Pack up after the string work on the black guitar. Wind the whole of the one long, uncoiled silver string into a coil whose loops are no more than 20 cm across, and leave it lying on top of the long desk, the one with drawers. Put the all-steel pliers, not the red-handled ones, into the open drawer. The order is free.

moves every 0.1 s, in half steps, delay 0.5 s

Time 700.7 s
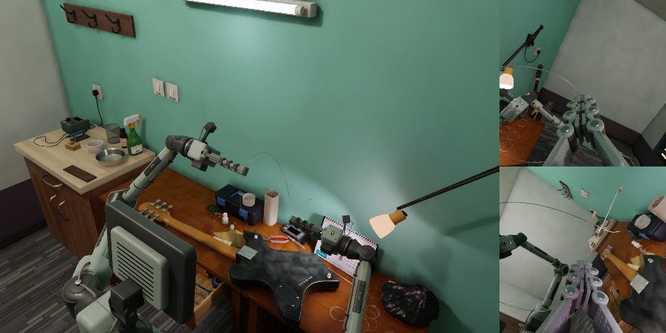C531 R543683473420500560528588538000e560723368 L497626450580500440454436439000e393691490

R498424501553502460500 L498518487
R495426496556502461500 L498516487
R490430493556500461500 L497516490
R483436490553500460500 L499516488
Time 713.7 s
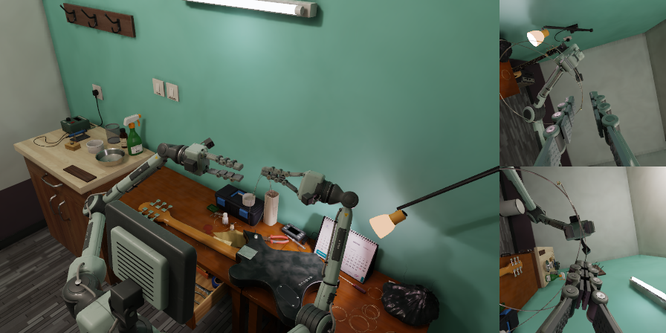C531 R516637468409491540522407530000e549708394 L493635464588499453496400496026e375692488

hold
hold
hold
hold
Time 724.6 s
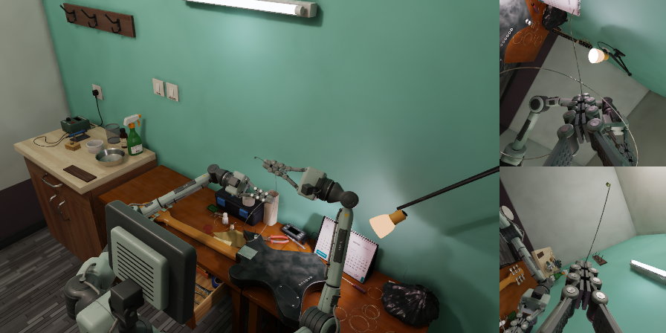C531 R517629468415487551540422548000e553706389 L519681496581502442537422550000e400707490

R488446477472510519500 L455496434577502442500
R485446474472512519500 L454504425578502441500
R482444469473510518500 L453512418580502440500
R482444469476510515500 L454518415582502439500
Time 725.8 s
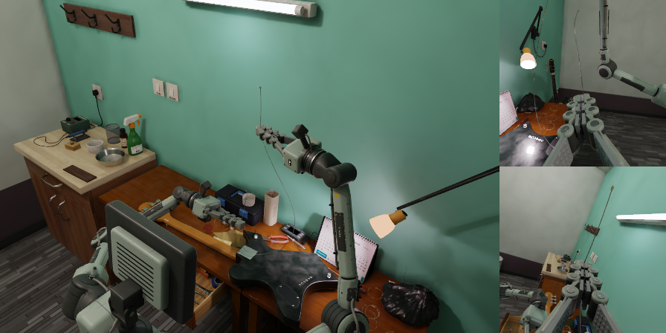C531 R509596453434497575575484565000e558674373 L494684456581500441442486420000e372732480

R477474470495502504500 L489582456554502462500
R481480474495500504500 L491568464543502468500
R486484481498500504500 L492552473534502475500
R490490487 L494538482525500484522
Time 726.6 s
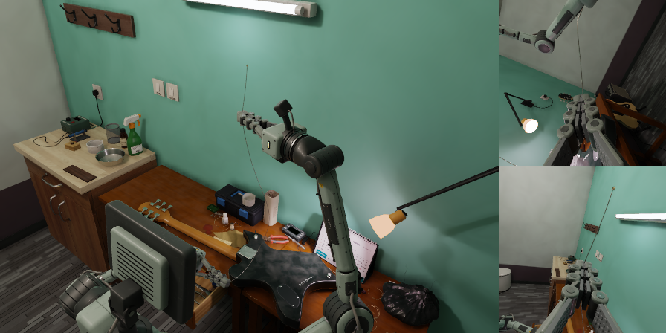C531 R498581438438500578578499562000e556660366 L485719432580499440470586458000e362761455

hold
L497500502
L479500516
L462496529498500501504
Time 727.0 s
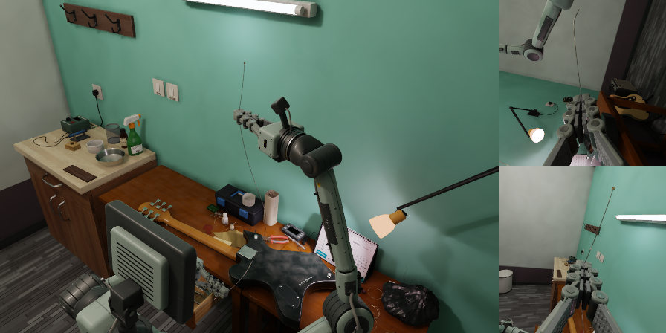C531 R497580436438500579579500562000e555660366 L484723430580500440475591466006e361762453

R498500501 L462476536489500508500
L474450535476500518500
L492424529465500526500e496444555
L505406524455500534500e510434570
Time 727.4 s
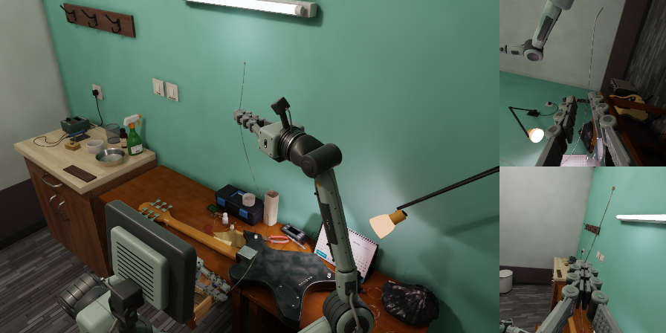C531 R497580436438500578578500562000e555660366 L484723431580500440475591466022e359761452

L513400520450500537500e520430573
L513400520449500536500e522430566
L513398520449500536500
L513400520449500536500
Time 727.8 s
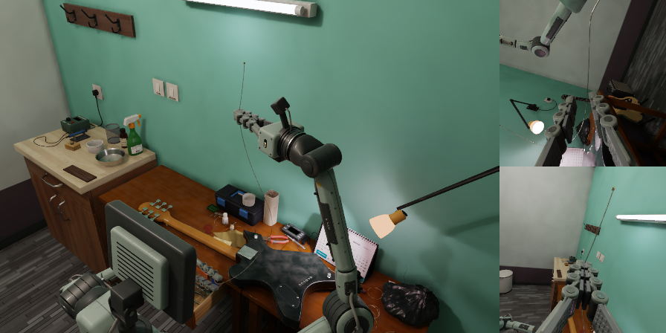C531 R497580437438500579579500562000e555660366 L477715438580500440467583455026e355753458

L513404520452498533500
L512412519456498531500
L508430514465500524500
L504452509476500515500
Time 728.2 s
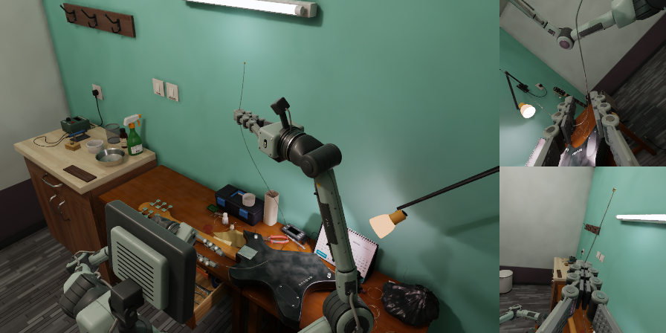C531 R497580437438500579579500562000e555660366 L479693443580501440448550431026e360737473

L504476505488498507500
L501492502
L500500500500500500500
hold
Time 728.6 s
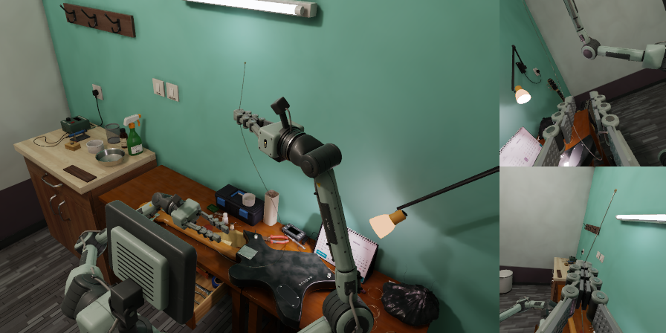C531 R496580436438500579579500562000e555660366 L482673447580501440440510421026e366723482

hold
hold
hold
hold
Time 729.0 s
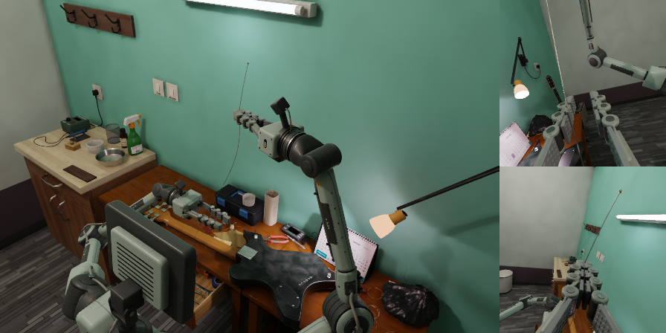C531 R497580436438500579579500562000e555660366 L483669448580500440440500420026e367721483

hold
hold
hold
hold
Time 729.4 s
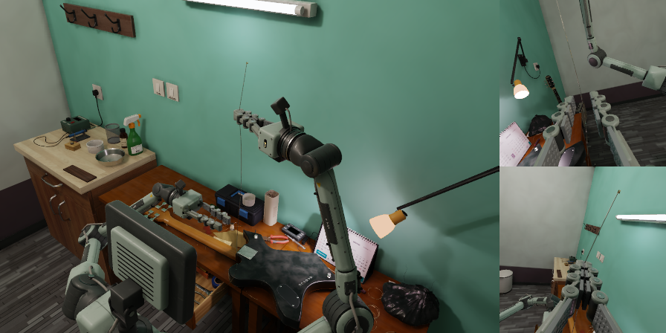C531 R497580436438500579579500562000e555660366 L483669448580500440440500420026e367721483

hold
hold
hold
hold
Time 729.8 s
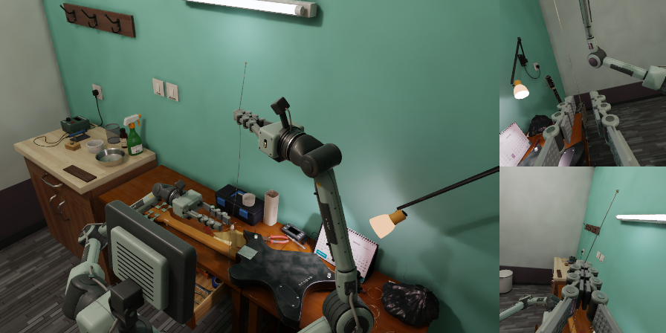C531 R497580436438500579579500562000e555660366 L483669448580500440440500420026e367721483

hold
hold
hold
hold
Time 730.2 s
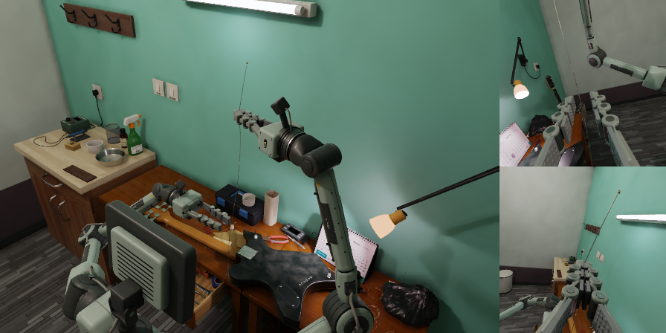C531 R497580436438500579579500562000e555660366 L483669448580500440440500420026e367721483

hold
hold
hold
hold
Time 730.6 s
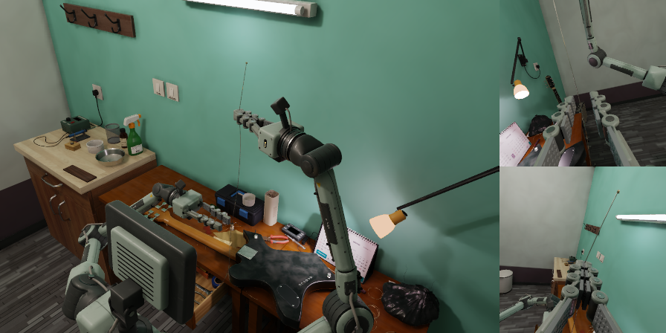C531 R497580436438500579579500562000e555660366 L483669448580500440440500420026e367721483

hold
L516496501504500509500
L529494498510500517500
L533496490511500514500
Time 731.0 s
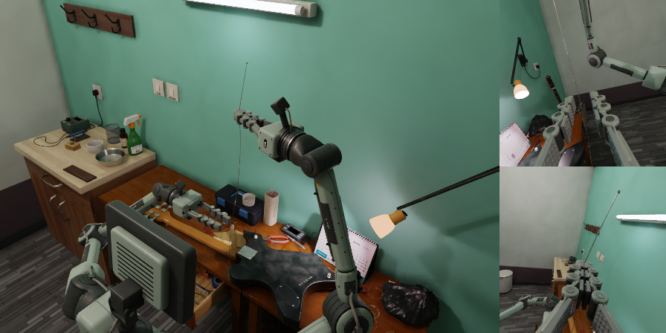C531 R497580436438500579579500562000e555660366 L483669448580500440440500420026e367721483

L526502485
L514502489
hold
hold
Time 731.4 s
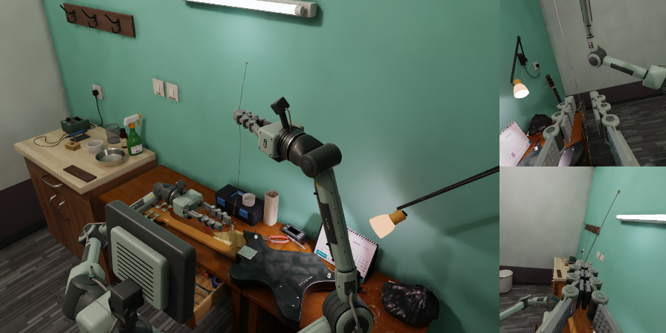C531 R496580437438500579579500562000e555660366 L485668448580505440440499420026e371717485

L498500501500500500474
hold
hold
hold
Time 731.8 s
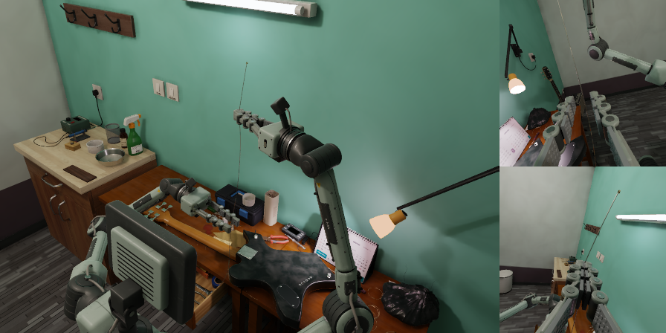C531 R497580437438500579579500562000e555660366 L489668445579511440440499420026e375715487

hold
hold
hold
hold
hold
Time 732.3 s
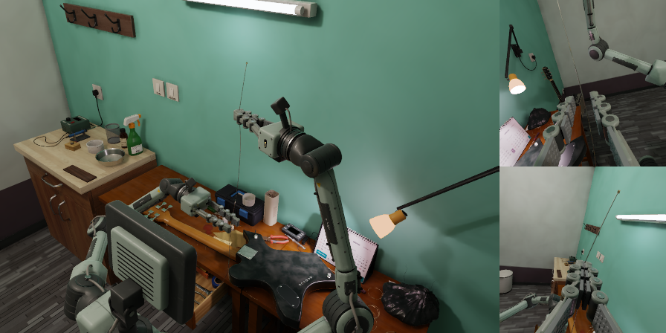C531 R497580436438500579579500562000e555660366 L489668445579511440440499420026e375715487

hold
hold
hold
hold
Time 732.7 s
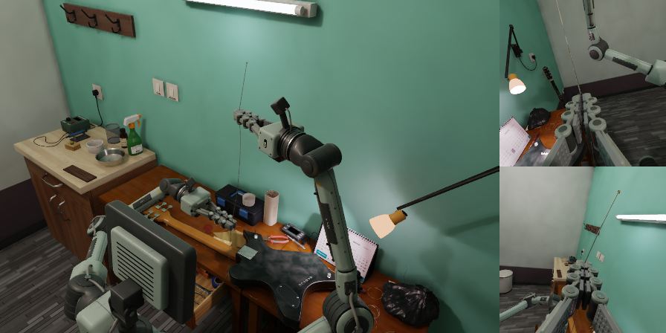C531 R497580436438500579579500562000e555660366 L489668445579511440440499420000e375715487

R507502510492500506500 L500498500498500501500
R516504521482500513500 L499496498495500504500
R522506533474498519500 L496492495492500503500
R528510541466498525500 L494488495491498504500
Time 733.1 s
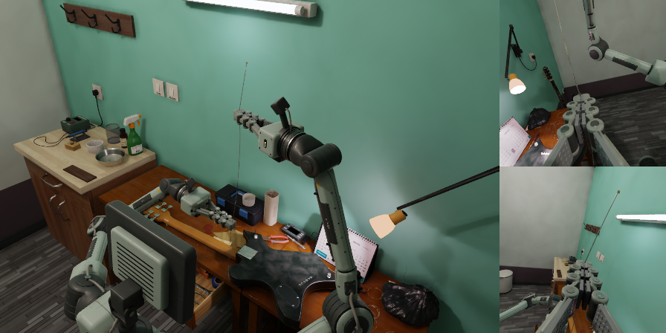C531 R497580436438500579579500562000e555660366 L489668445579511440440499420000e375715487

R535514554458498531500 L494484495488498504500
R541518562452496539500 L492482493486500505500
R546524568446496545500 L492476493485500506500
R546530568444496549500 L494472495485500506500
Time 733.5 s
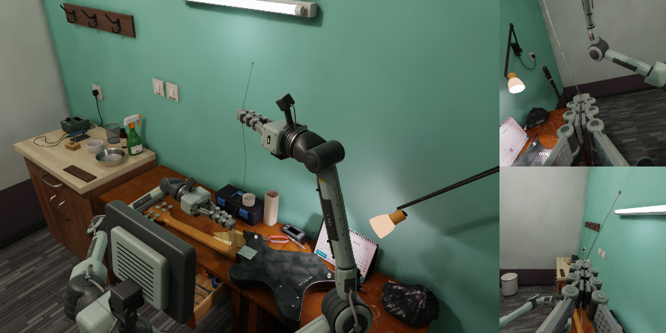C531 R500581441437504578578514562000e554658367 L489667445579510440440496420000e374714487

R544540565443494550500 L495466496483500508500
R542548563444494552500 L497460500480500507500
R538558561444496555500 L498454501480500507500
R535566556443498558500 L501448504482498509500
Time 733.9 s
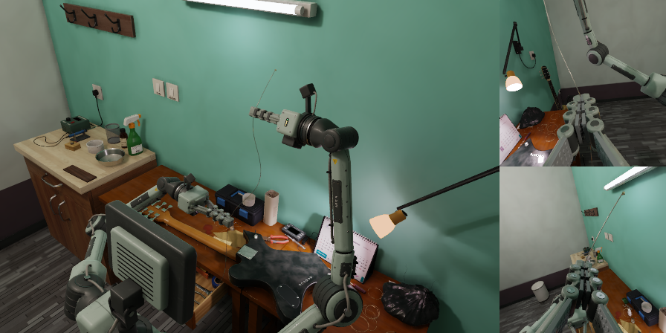C531 R508585454433512573565556551000e549655374 L487663444579508440441485421000e373712487

R533574550446500558500 L502444506482498509500
R528578547446500558500 L505442506480498510500
R524582542448502557500 L507440510480498510500
R519584536450502553500 L507438512482498509500
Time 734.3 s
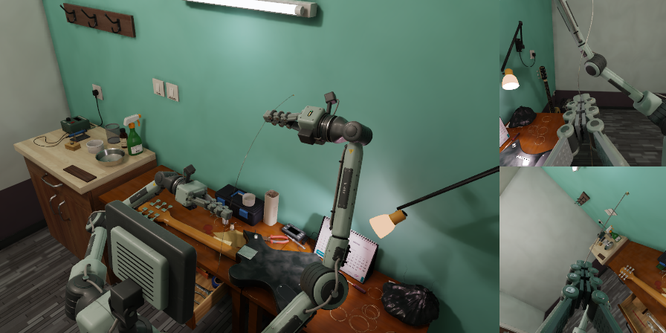C531 R517596468424513563533592520000e544656382 L486654443579504439442471424000e375709488

R516586528449502548500 L511442514483498508500
R511584524451502544500 L512446516486498508500
R504582519454502539500 L512448519488498507500
R502582516455502534500 L513450520488500507500
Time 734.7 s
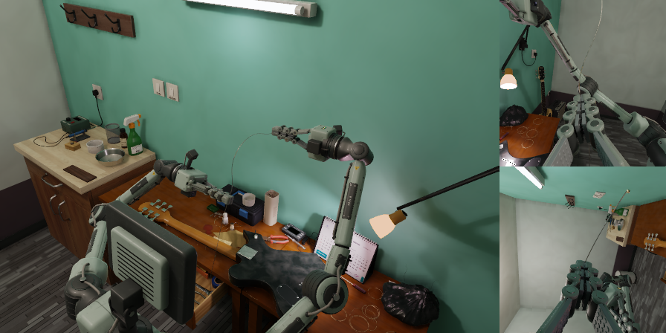C531 R524613478420504560489597480000e550670386 L487642445580501440446456428000e379701489

R498576511458500531500 L514454519490500507500
R499572508462498526500e509546488 L514458519492500506500
R498562504468498521500e506538495 L513464518494498505500
R496550505473498518500e504526492 L512472516494498505500
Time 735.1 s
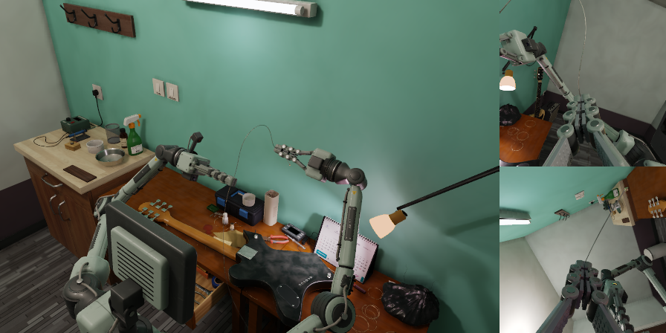C531 R526633484421498561456571445000e556686383 L490628449580500440450444434000e384693490

R497538502480498513500e507514492 L506478511494500502500e508478497
R498526501487498510520 L505486506496500501500e503484498
R498512501494498505500 L504492505e504490499
L501498502e503500500
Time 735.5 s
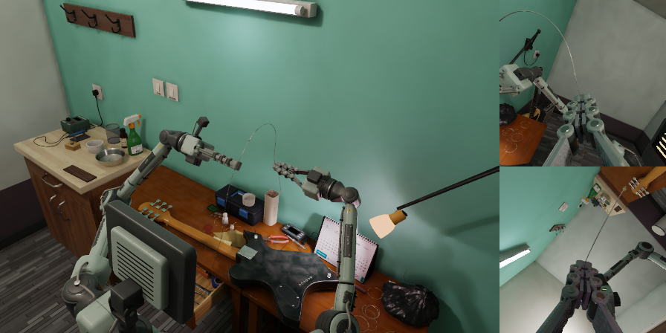C531 R526647486421499561446546430000e559696380 L493620453580500440453438437000e390686490

hold
hold
hold
R505500496
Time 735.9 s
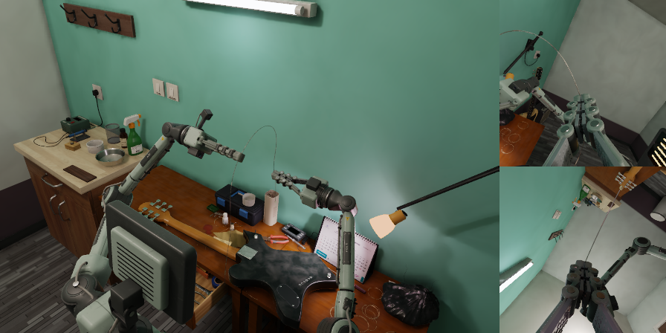C531 R525653486420500560443534425001e559699379 L494617454580500440454436439000e392683489

R524500482
R541504464500500500506
R526526445497500502500 L502500499501500502500
R498550431492500506500
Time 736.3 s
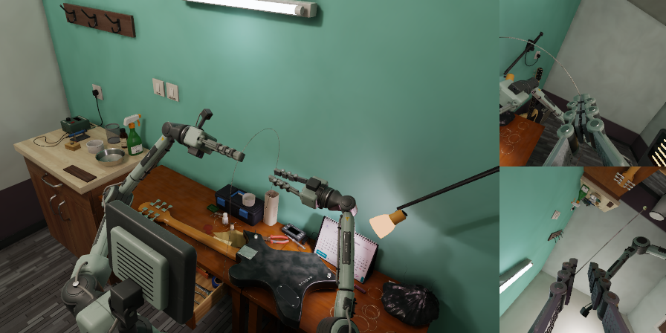C531 R525653486420500560444534425020e559698379 L494616455580500440454436439000e392683489

R472572426490500507500
R452584423489498508500 L500500500
R441588422487498510500
R441588422487498510500
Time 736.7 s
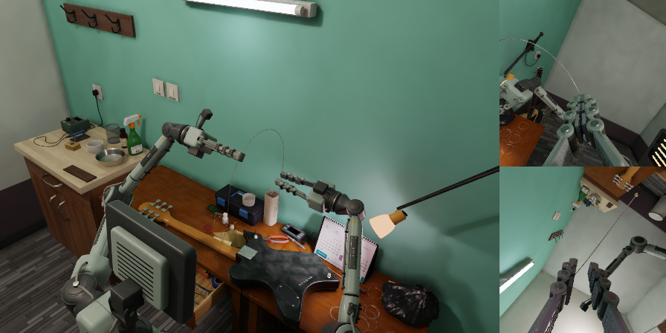C531 R531655479420500560443533425020e562701372 L494617455580500440454436439000e392683489

R441590422487498510500
R441590422487498510500
R443590420487496510500
R444588422489496508500
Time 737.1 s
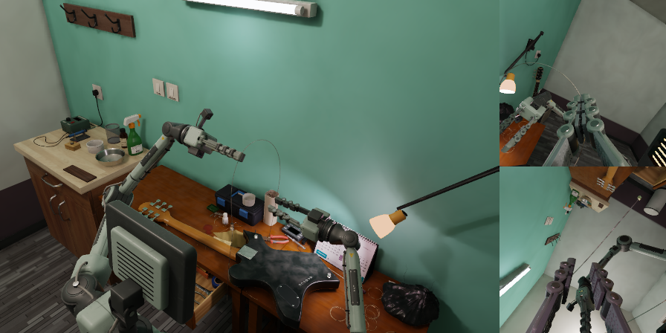C531 R522672462421500561441523423026e567714351 L494617455580500440454436439000e392683489

R445584426489498508500
R451576434488498507500
R462558449491498504500
R475540466495498504500
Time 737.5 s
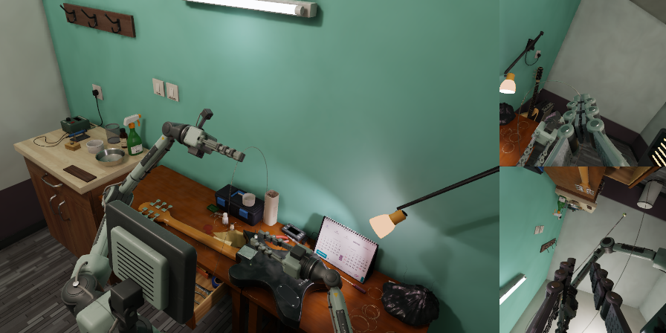C531 R509692445421500561439511421026e565721328 L494617455580500440454436439000e392683489

R487520482
R496506495
hold
R500500500
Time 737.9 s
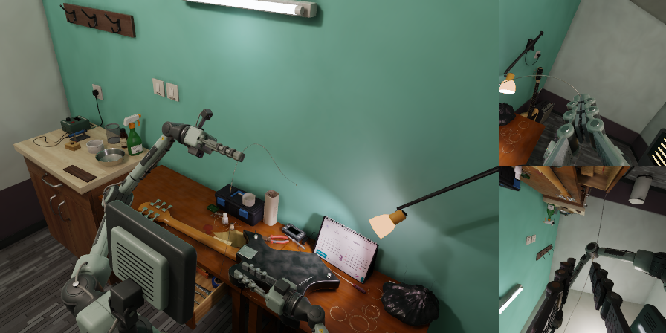C531 R499708431421500561439501421026e561721311 L494617455580500440454436439000e392683489

hold
hold
hold
hold
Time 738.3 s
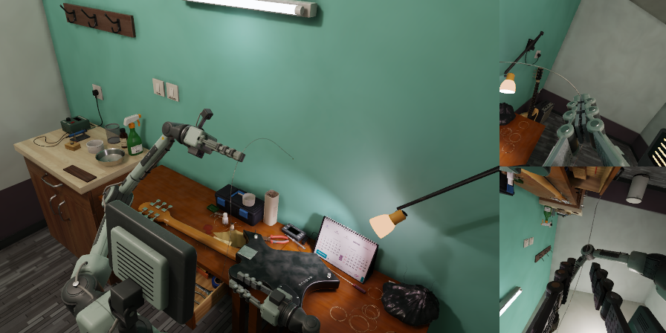C531 R497710429420500560440500420026e561721308 L494617455580500440454436439000e392683489

hold
hold
hold
hold
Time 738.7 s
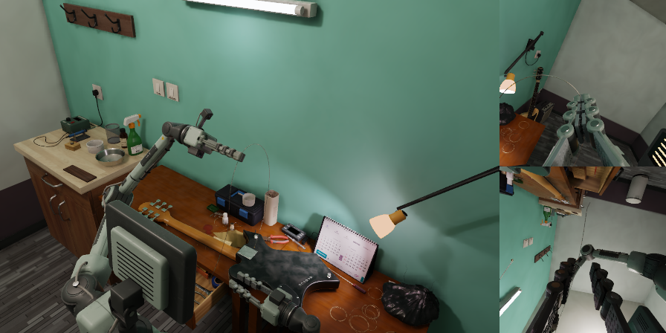C531 R497710429420500560440500420026e561721309 L494617455580500440454436438000e392683489

hold
hold
hold
hold
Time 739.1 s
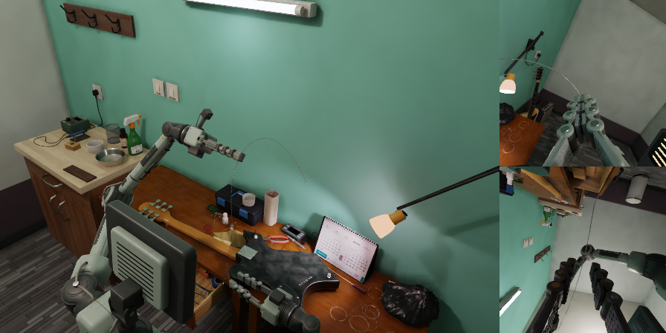C531 R497710429420500560440500420026e561721309 L494617455580500440454436438000e392683489

hold
hold
hold
hold
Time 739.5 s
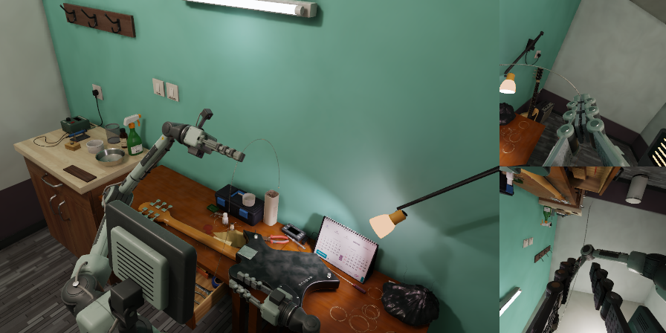C531 R497710429420500560440500420026e561721309 L494617455580500440454436438000e392683489

hold
hold
hold
hold
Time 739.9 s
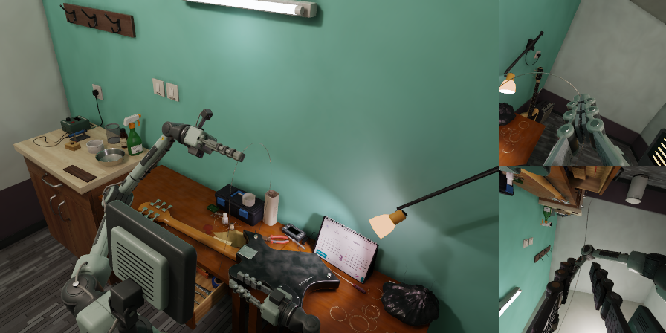C531 R497710429420500560440500420026e561721309 L494617455580500440454436438000e392683489

hold
hold
hold
hold
